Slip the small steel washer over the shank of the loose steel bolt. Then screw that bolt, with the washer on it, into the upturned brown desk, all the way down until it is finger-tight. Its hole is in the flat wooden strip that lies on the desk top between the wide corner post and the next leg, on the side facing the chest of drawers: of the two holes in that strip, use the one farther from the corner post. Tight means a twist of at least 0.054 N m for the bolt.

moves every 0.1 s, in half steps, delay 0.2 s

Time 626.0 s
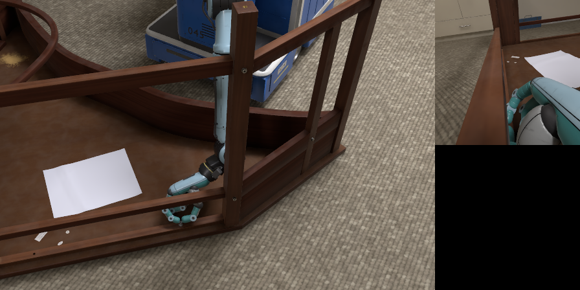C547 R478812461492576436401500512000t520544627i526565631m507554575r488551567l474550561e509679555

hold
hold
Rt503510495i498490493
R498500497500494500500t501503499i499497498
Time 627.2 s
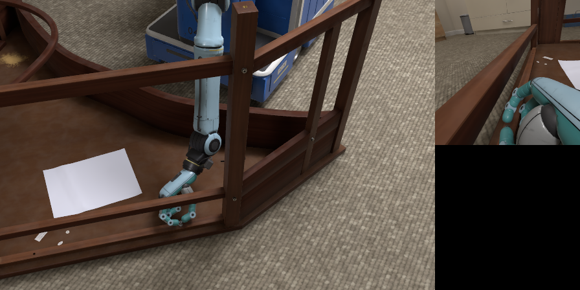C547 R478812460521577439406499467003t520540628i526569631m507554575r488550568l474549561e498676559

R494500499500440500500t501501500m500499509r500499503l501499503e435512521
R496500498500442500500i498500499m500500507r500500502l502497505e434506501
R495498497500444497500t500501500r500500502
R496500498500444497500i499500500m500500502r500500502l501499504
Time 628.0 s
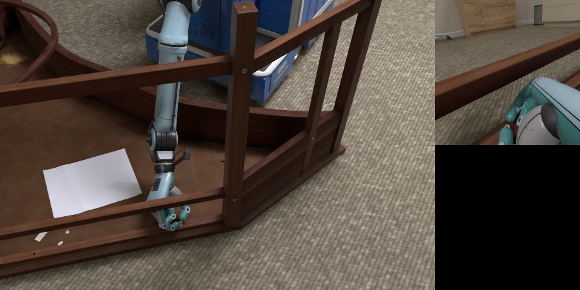C547 R479812460553577464444500417003t521541628i522571630m507552588r488549576l475546570e478679563

Rr500499502
hold
Rt500501500i500499500
Rt500504500i501495500
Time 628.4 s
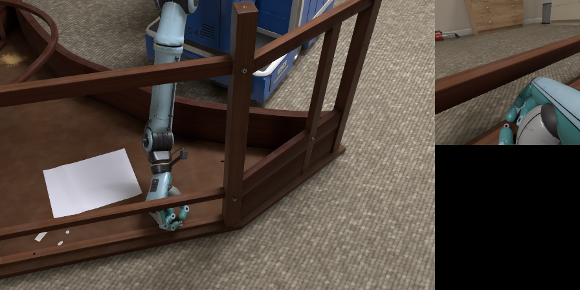C547 R478812460555577467448500415003t521541628i521571630m507552588r488548578l475546571e476679562

R499498498500502500500t500505500
Ri500495500
Rt500499500i500495500
Ri500495500
R502500499500504500500t500502499i500498499
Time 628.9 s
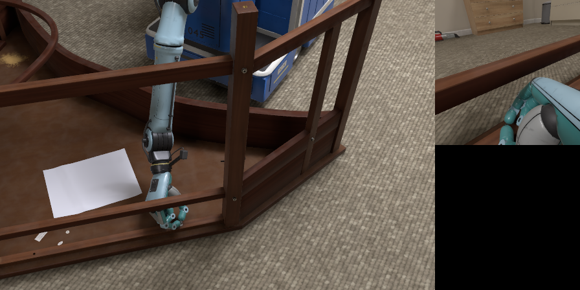C547 R478812460554577466447500415000t521544628i522567630m507552588r488548579l475546571e476679562

R503500500500518500500t501508496i501495496m500500498r500500497l500501498
R502500503500536500500t502513494i502491494m500500496r500500496l501500497
R502500503500550500500t502513493i502489493l501501497
R505500503500556500500t502514493m500500496r500500497l501501497
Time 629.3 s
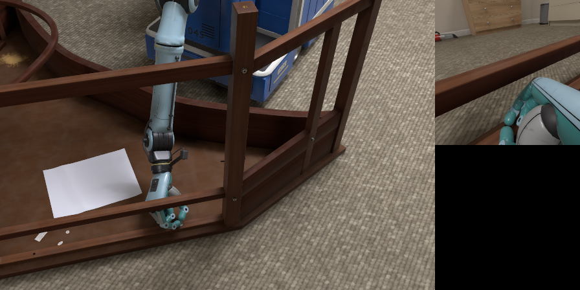C547 R478812460553577464445500417000t520543628i522565630m508552587r488548578l475547570e477678562

R505500503500558500500m500500496r500500497l501501497e563492498
R507500502500558500500m500500496r500500497l500500497e563488483
R506500501500560500500m500500496r500501497l500500497
R506500501501562502500m500500496r500501497
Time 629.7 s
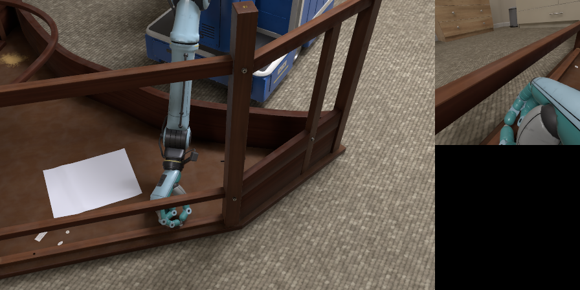C547 R478812460541576450423500437000t520543628i522565630m508552582r488548573l475548566e486677565

R506500501501566502500i502488492r500501497l500501497
R506500501501572502500m500501497r500501497
R507500499501572502500
R507500499501570502500t502514493m500501498r499501498l500501499
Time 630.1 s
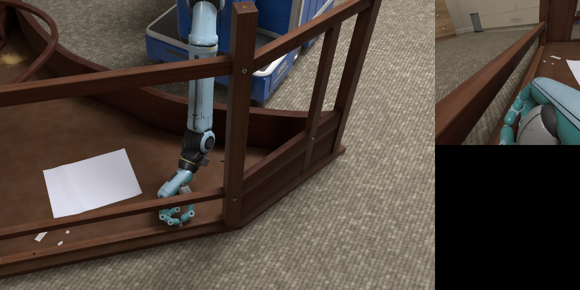C547 R478812460521576439405500467000t520543628i522565630m508552577r488549569l475548563e496675560

R507500499501556502500
R504500499501536502500
Rr500502499
hold
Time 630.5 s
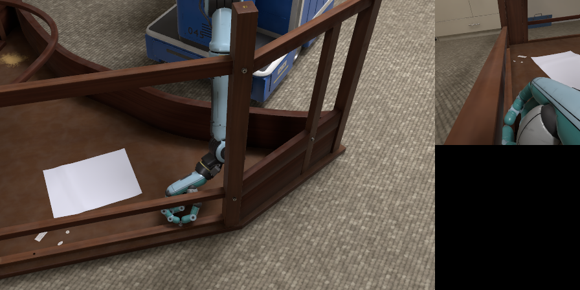C547 R478812460496576435400500506000t520543628i522565630m508553575r488550567l474549561e508679556

R499500498
hold
Rt502510495i502491495
Rt501504498i501497498
R499500498500494500500t500499500i500501500
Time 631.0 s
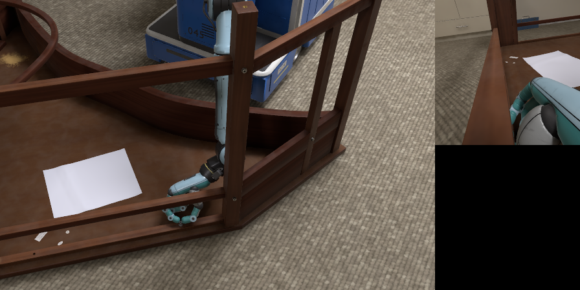C547 R478812460491576436401500513000t520543628i522565630m508553574r488551566l474550561e509681556

R495500497500474500500
R492498496500450500500t500498500e455472511
R493500501500432500500i500502500e436474526
R496500501502430499500t500497500i499504500
R497502502500434497500t500497500
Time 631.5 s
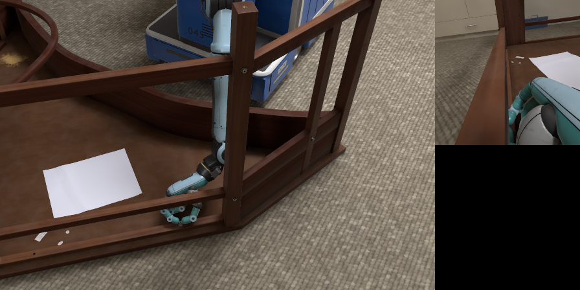C547 R478812459498576436400499502001t520541629i522566630m508553574r488551566l474550561e507679556

R497502500500440497500t500498500i499503500m500499504r500498503l501499502
R496502501499442498500t500501500m500499507r500499505l500499504
R494500499499442498500m500500508r500497505l501497505
R496500501500442500500t500502500m500500507r500499506l501498506e437506517
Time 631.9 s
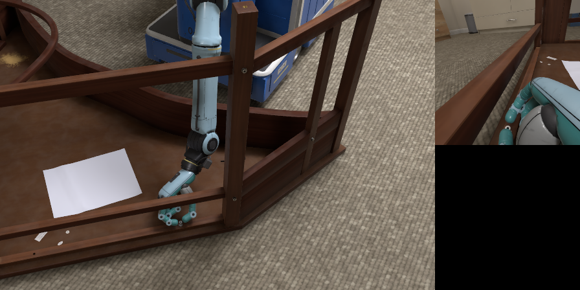C547 R478812459523577440407500464005t520538628i521570630m508553575r488551567l474549561e496677561

R494500499502444499500m500500506l500500504e434496491
R497500500502444499500m500499504r500501504l500501503e433492474
R497500500500444497500m499500503r500500502l500500502e433500477
R497500500500448497500r500500502
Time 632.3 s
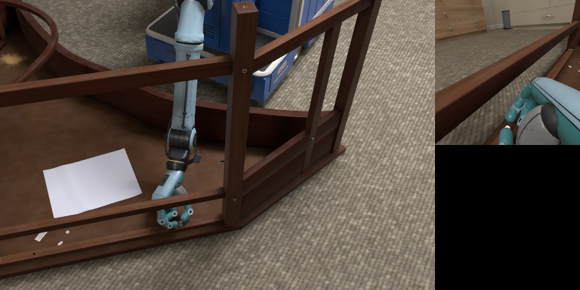C547 R478812459541577451424499436003t520540628i521571630m508552585r488549574l474547568e486678565

R498500501500464497500r500499502
Rm500500501l501500501
R500500503
R498500501500498500500r500500501
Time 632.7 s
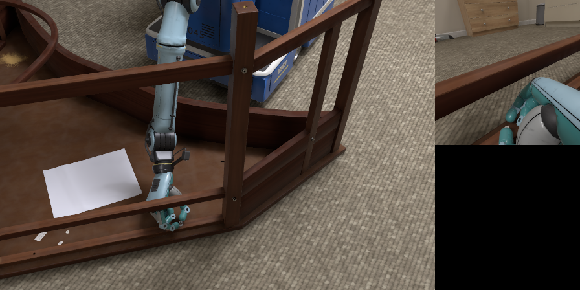C547 R478812459553577465445500416003t520541628i521571630m507552588r488548577l474547570e476678562

hold
Rt500501500i500498500
Rt500504500i501495500
Rt500505500i501494500
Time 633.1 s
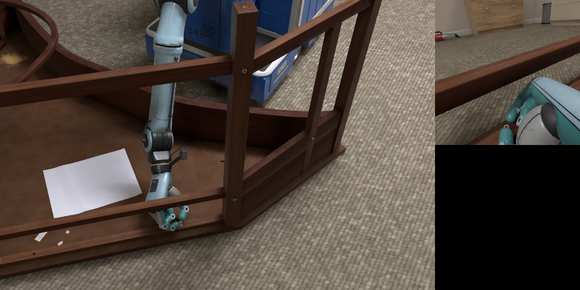C547 R478812460555577466448500415003t520541628i521571630m507551588r488548579l475547571e475678561

R500500500500502500500t500505499i501494499
Rt500499499i500494499
Rt500503498i500496498m500500499r500500499
R500500500500502500500t501508495i501493495m500500497r500500497l500500497
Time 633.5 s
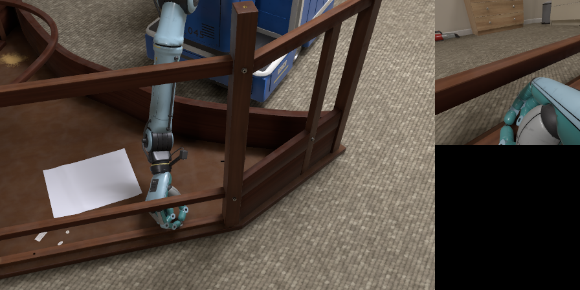C547 R478812460554577466447500415000t520544629i522566631m507552588r488548579l475547571e475678561

R501500502500516500500t502513493i502490492m500500496r500500496
R502500503500534500500m500500496l501500497
R502498503500548500500t502513494i503488493m500500496r500500497l501501497
R505498503500556500500m500500496r500500497l501501497
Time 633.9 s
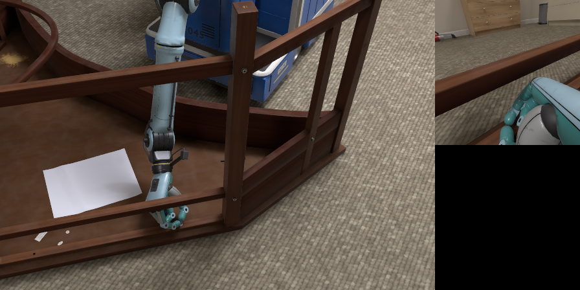C547 R478812460553577464443500418000t520543628i522565630m507552585r488548575l475547568e476678562

R504498502500558500500m500500496r500500497l500501497e563490496
R507498499498560501500m500500496r500501497l500500497e566488483
R507498499500562503500m500500496r500501497l500500497e568490473
R505498496500564503500t502512494i498495497r500501497l500501497
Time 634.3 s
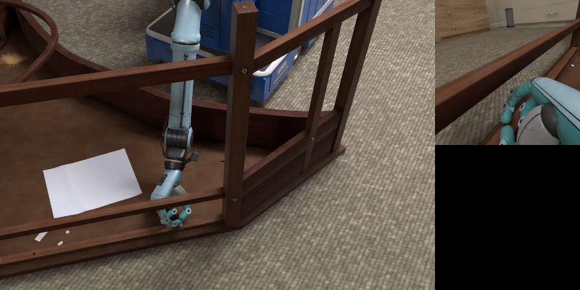C547 R478812460540576449421501439000t520545627i527560628m508552580r489548572l475548564e485677563

R503498498501568502500t503512495i498495498m500501498r499501497
R505498496501572502500t503508497i498497499m500502499r499501498l500501499
R505500496501574502500t503505499i499499500m500501500r499501500l500500501
R505500496501570502500t503503499i499501500m500500503r500500502l500499502
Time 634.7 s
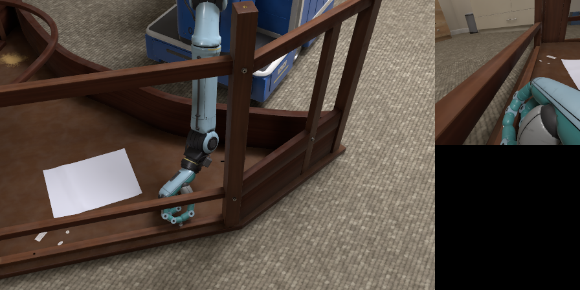C547 R478812461518576438404500472000t519546627i524559627m508552576r488549568l474549561e497675559

R505500496501556502500m500499505r500500504l501499503
R503500495502534499500t503505499i500499500l501499503
R501500494502516499500m500500503r500500502
R499500496t502506499i500497499m500500501
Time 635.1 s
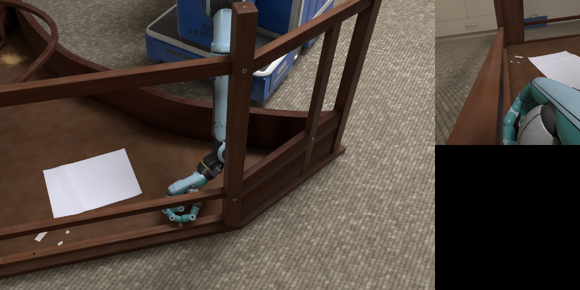C547 R478812461494576436400500509000t519546626i523560628m508552579r488549571l474548564e508678555

hold
Rt503506498i501496498m500500499r500500499
Rt503506498
Rt502503499i500500499m500500501r500500501l500500501
R496500495500496500500t502498501i499506501m500500505r500498503l501499503
R495500494498474501500t501494502i498511502m500500506r500499506l501498504
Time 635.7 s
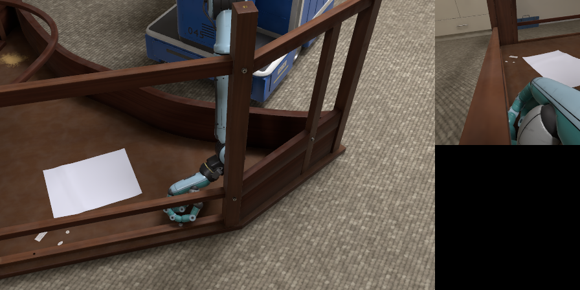C547 R478812461492577437401500513000t519547626i523560628m508552580r488549572l475548565e509680555

R492500493498450501500t502493502m500500506r500499506e455478511
R492500493500432500500m500500503r500500503l500500502e436478523
R493500495502428499500t502495503m500500502r500500501l500500502
R494500499502432499500t500498501l500501501
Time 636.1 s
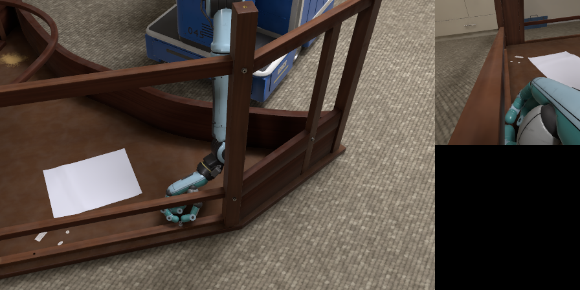C547 R478812460499577436400499501000t520544626i522569629m508552586r488548577l475546569e507678555

R496500501499438498500t500501500
R496500498499440498500l500500501
R496500498499440498500
R494500499500440500500e435510521
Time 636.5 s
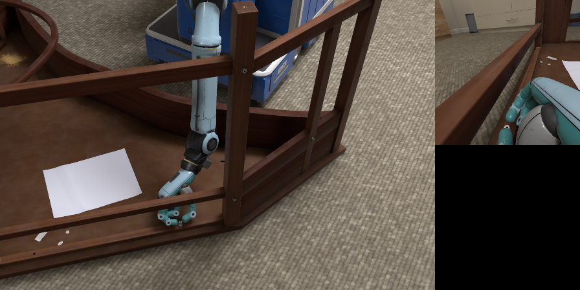C547 R478812460523577441407499463004t521539628i521571630m508552588r488548578l475546570e496676560

R494500499500442500500e434504501
R495500497502444499500
R495500497500444497500
R496498498500450497500
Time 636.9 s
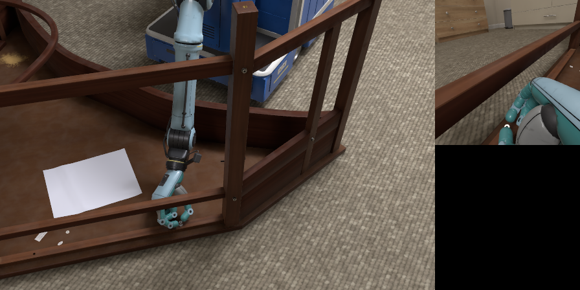C547 R478812460541577452425499434003t521541628i521571630m508552588r488548578l474546571e485678565

hold
hold
hold
R498500501500498500500
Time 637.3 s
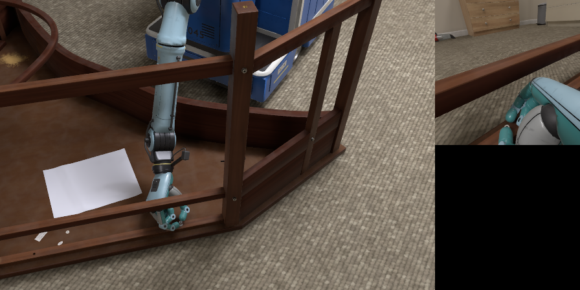C547 R478812460554577465446500416003t521541628i521571630m508552588r488548578l474546571e477679562

hold
hold
Rt499501500i500499500
R500500500500502500500t500504500i501495500
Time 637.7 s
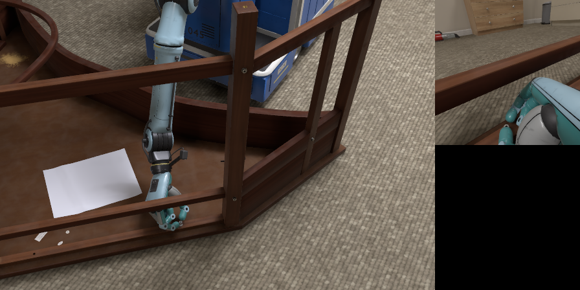C547 R478812460554577466448500415003t521541628i521571630m508552588r488548578l474546571e476679562

Rt500504500
Rt500504500i501495500
Rt499499500i500495500
R502498499500504500500t500500499i500500499
R503500500500520500500t501505497i501496497m500500499r500500499l501501498
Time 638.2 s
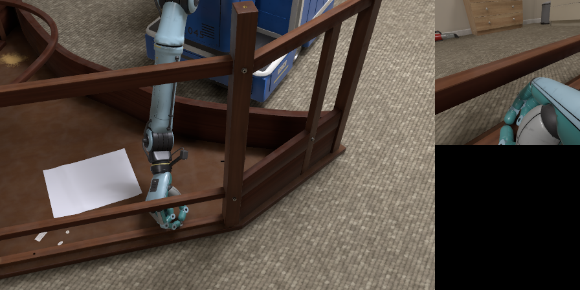C547 R478812460554577466447500415000t521544628i522566630m508552588r488548578l474546571e476679562

R502500503500538500500t502510495i502492495m500500496r500500496l501500497
R502500503500552500500t502513494i502489494l501501497
R505500503500556500500m500500496r500500496l501501497
R505500503500556500500t502513493i502488493m500500496r500500497l501501497e562492497
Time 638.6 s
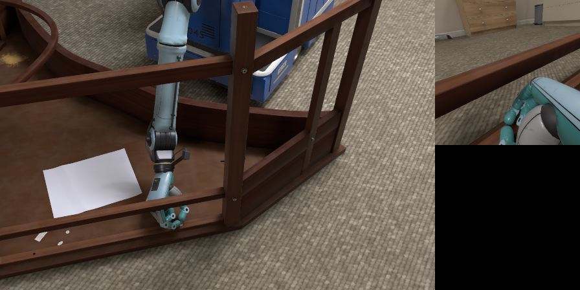C547 R478812460551577461439500420000t520543628i523566630m508552587r488548577l475547569e479678563

R504500502500558500500m500500496r500500497l500500497
R506500501501560502500m500500496r500501497l500500497
R506498501501564502500m500500496r500501497l500500497
R507498499501568502500
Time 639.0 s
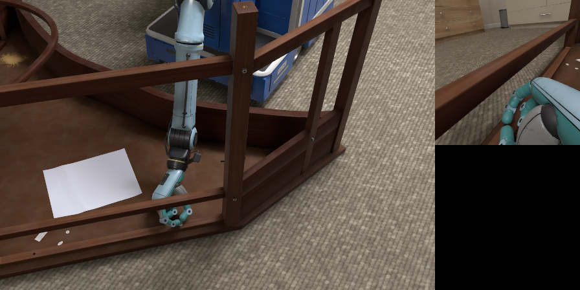C547 R478812460537576447417500444000t520544628i528564630m508552581r488548572l475547565e488677564

R506498498501572502500t503513494m500500497r500501497l500501498
R506500498501572502500
R506500498501570502500m500501498r499501498
R506500498501554502500r499502499l500501499
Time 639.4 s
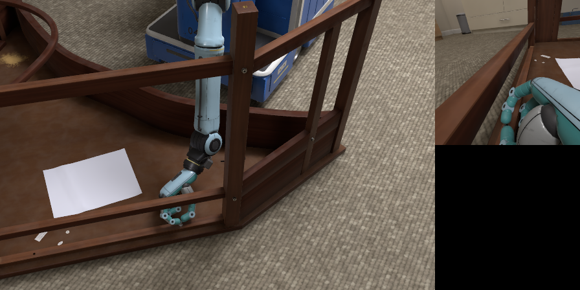C547 R478812460514576437402501479000t520544628i528564630m508552577r489549569l475548562e500676558

Rt502513493i496493495m500501499
Rt502513494i498496498r500502499l500501499
R497498500500504500500i499494497r500501499
hold
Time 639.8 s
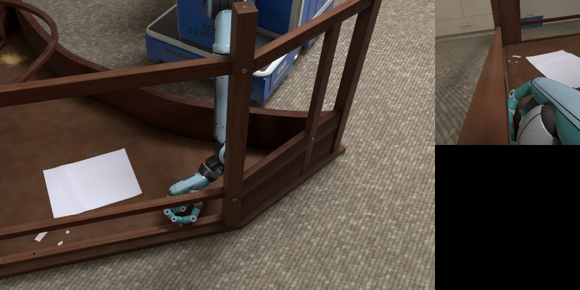C547 R478812460493577436401500511000t520545627i525558626m508553575r488551567l474549561e509680556

Rt503514493
hold
Rt503509496i500497498m500499503r500499502l501499502
R494500499500494500500t502500499i499505501m500498509r500497508l501497505
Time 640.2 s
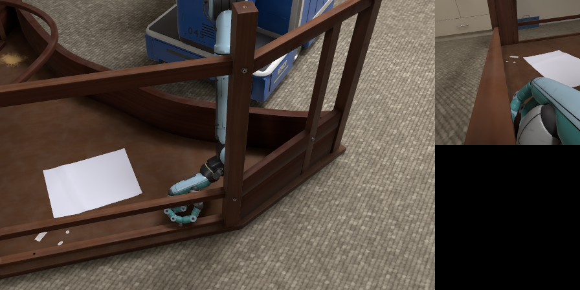C547 R478812460492577436401500513000t519546628i525558627m508553575r488551566l474550560e510680556

R492500499500472500500t501495500i498512502m499500509r500499508l500499507
R490500497500448500500t501495500i498512503m499500507r500499505l500499505e452474513
R490500497500430500500t501496500i499509502m500500506r500500502e434476527
R493500501500430500500i498503501r500500502l500500502e432486537
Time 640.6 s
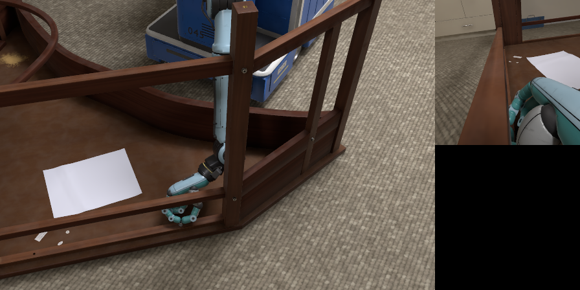C547 R478812460496577436400500505000t520542628i523566628m507552583r488549574l474548566e508680556

R496500501502434499500r500500502l501500502e433494538
R497500502502440499500t500501500r500500502
R497500500502442499500r500499502l501500501
R494500499499442498500l500499501e441514535
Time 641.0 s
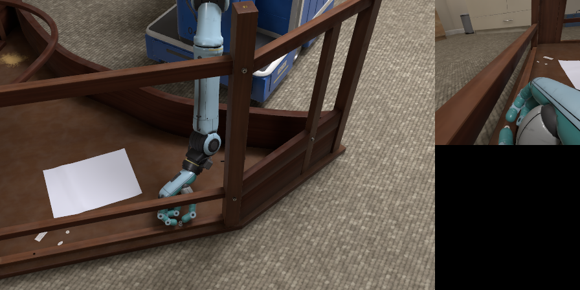C547 R478812459521577440406499467004t521540628i521572630m508552588r488549576l474547569e498676560

R493500498499442498500r500499501e437508514
R493500498499444498500l500499501e434500491
R496500498500444500500e434496478
R497500500502444499500
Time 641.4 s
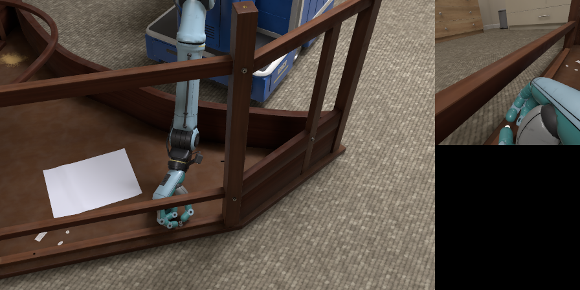C547 R478812459539577450422499438003t521541628i521572630m508552588r488548578l474546570e488678565

R497500500502448499500
hold
hold
hold
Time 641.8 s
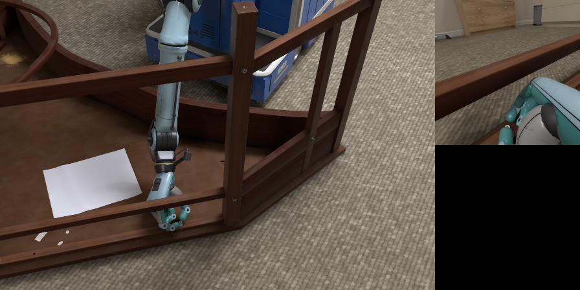C547 R478812459552577464444499417003t521541628i521572630m508552588r488548578l474546571e478678562

R499498498499498498500
hold
hold
Ri500498499
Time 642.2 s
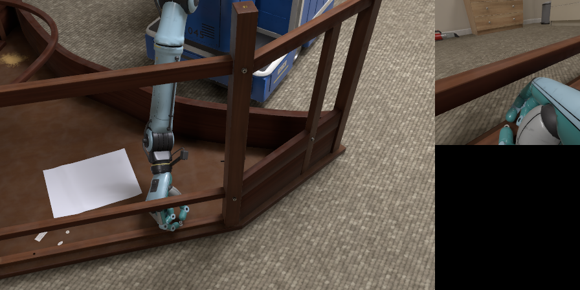C547 R478812460554577466447500415003t521541628i521572630m508552588r488548578l474546571e476678561

R500500503t500504500i501495500
Ri501495500
R500500503500502500500t500504500i501495500
R500500500t500499500i501495500
R502500499500506500500i500495500
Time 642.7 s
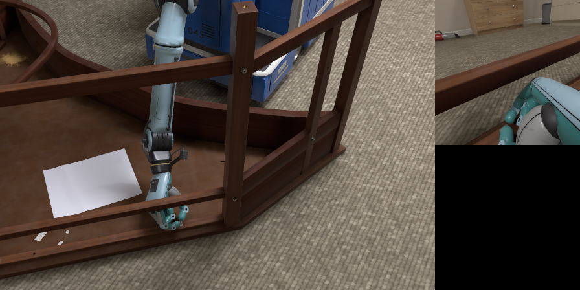C547 R478812460554577466448500415000t521543628i522568630m508552588r488548578l474546571e476678561

R502500499500520500500t500503498i500496497m500500499r500500499l501501499
R502500503500538500500t501509495i501493494m500500496r500500497l501501497
R504500505500552500500t501513493i502489492r500500496
R505500503500556500500i502489493m500500496l501500497
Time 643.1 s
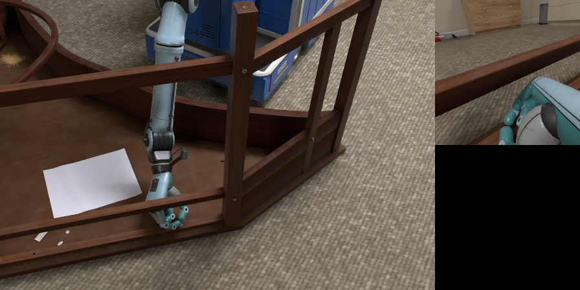C547 R478812460553577464444500417000t521543628i522565631m508552588r488548578l474546571e477678562

R505500503501558502500t502513494m500500496r500500497l501501497e565488494
R505500503501560502500m500500496r500500497e566488480
R505500503501562502500m500500496r500500497l500500497
R507500502501564502500m500500496r500501497l500500497
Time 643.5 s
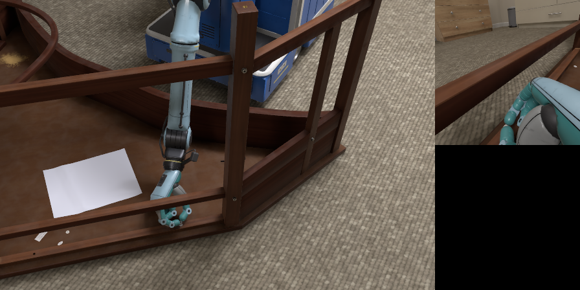C547 R478812460540576450422500437000t520543628i522565630m508552583r488548574l475547567e486677563

R506500501501568502500
R507500499501572502500m500500497r500501497l500501498
R507500499501572502500
R507500499501568502500t502514493i502489494m500501498r499501498l500501498
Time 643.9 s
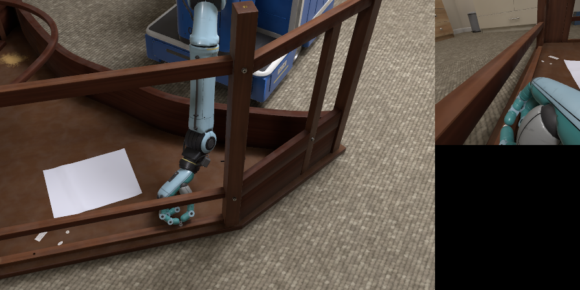C547 R478812460520577439405500469000t520543628i522565630m508552578r489548570l475548563e497675558

R507500499501552502500
hold
Rm500501499r500502499l500501499
R499502498
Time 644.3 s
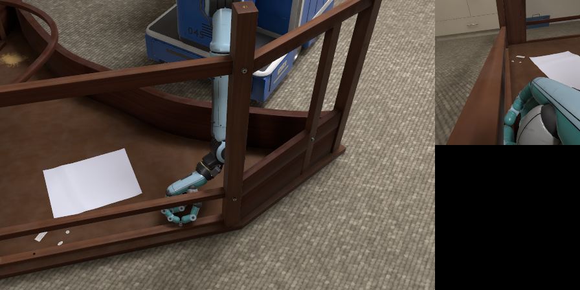C547 R478812460495577436400500508000t520543628i522565630m508553575r488549568l474549561e508679555

R499502498500502500500
hold
hold
hold
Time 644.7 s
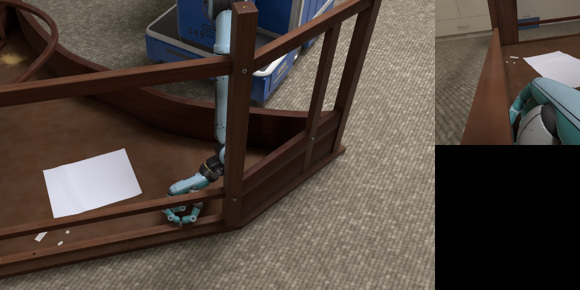C547 R478812460491577437401500513000t520543628i522565630m508554574r488551567l474550560e509680555

Rt502509495i502493496
R499502498500494500500t500502499i500498499
R495500497500474500500t500499500i500501500
R493500495500450500500e455472508
R492500496502432499500t500499500i500502500e436474523
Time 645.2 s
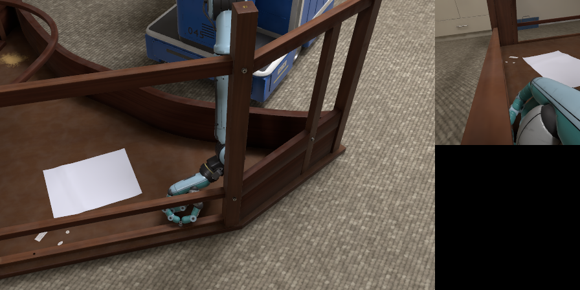C547 R478812460491577437401500513000t520543628i523565630m508554574r488551567l474550560e509680555

R494500499502428499500t500499500e429482533
R496500501502432499500t500496500i499504500e430492538
R496500501499438498500e434502540
R497500500499440498500t500498500i499504500m500499505r500499502l500499502
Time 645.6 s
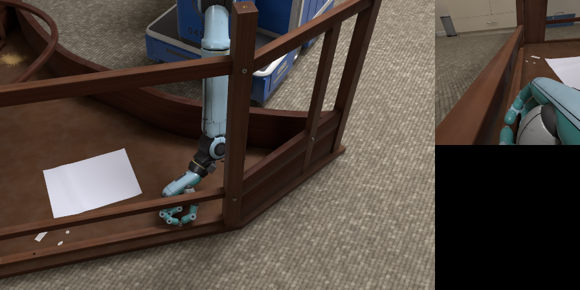C547 R478812459512577438402499481001t520541628i522567630m508554574r488551567l474550560e501676558

R496500498499440498500t501502500i500502500m500499507r500500505l501498506
R496500498500440500500m500500507r500499504l500498504e438510522
R494500499500442500500m499500507r500496505l501498506e434504501
R496498498500444497500m499499506r500497505l501499505
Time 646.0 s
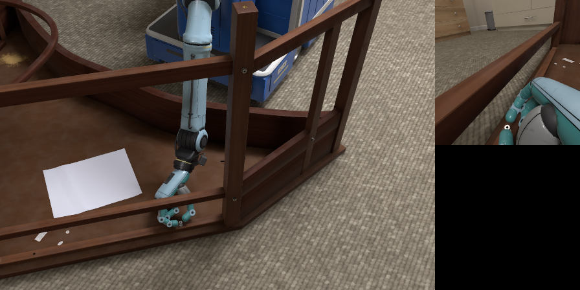C547 R478812459533577446415499448005t520538628i521571630m508553579r488550569l474549563e491677564

R496500498500444497500r500498504l501499505
R496500498500452497500m500500502l500500502
R497500502502468499500m500500502r500500502l500500501
Rl500500501
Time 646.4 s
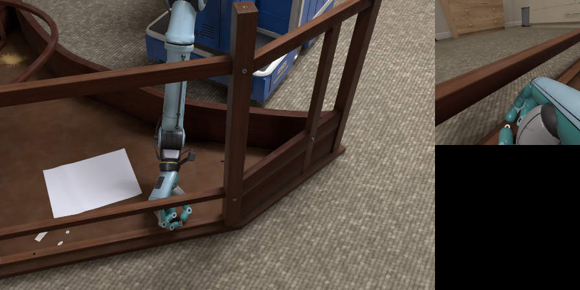C547 R479812459548577459436499423003t521540628i522571630m507552586r488547576l475547569e481678563

Rr500501502
hold
hold
R499500498t500501500i500498500
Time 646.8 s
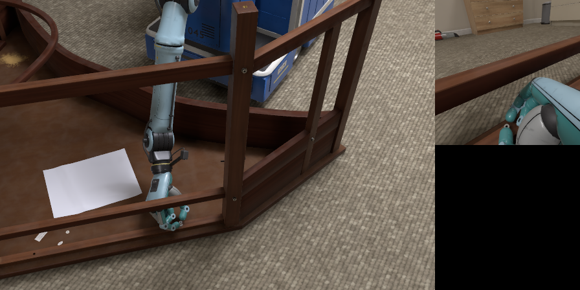C547 R478812460554577467447500415003t521540628i522572630m507551588r488547578l474546571e476678562

Rt500505500i501495500
Ri501494500
R500500500500502500500t500504500i501494500
Rt500499499i500494499
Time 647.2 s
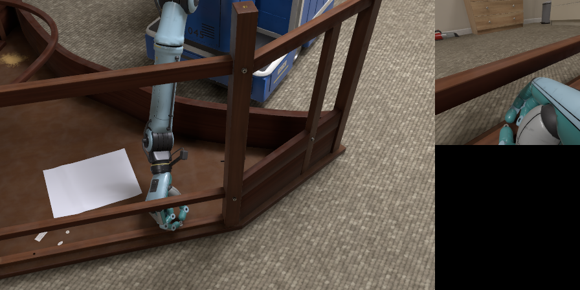C547 R478812460554577467447500415000t521543628i522568630m507552588r488548579l474546571e476679562

R502500499500506500500t500502498i500498498
R503500500500520500500t501507495i501494495m500500497r500500497l501501497
R502500503500538500500t502512494i502490493m500500496r500500496
R502498503498550501500t501513494i502489493l501501497
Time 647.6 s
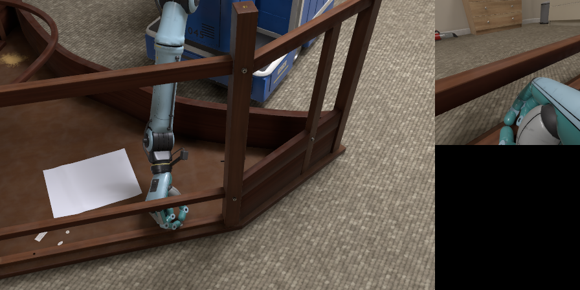C547 R478812460553577466446500416000t521543628i522565630m507552588r488548578l474546571e476679562

R504498502498556501500t502513494m500500496r500500497l501500497
R504500502500556500500i502488493m500500496r500500497e562492497
R506500501500558500500m500500496r500500497l500500497
R506500501501560502500m500500496r500501497l500500497
